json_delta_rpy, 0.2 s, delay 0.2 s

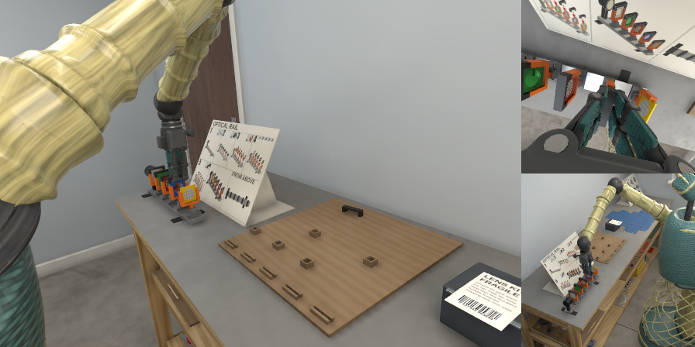R 707 133 994, -4 0 -100, -40 -91 2, 13. Base. Camera -7 -617 1284, 81 50 -30, 50 -86 -8

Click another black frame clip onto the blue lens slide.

{"arm": {"position": {"x": 0.1, "y": 0.3, "z": -0.9}, "grip": 0.00}}
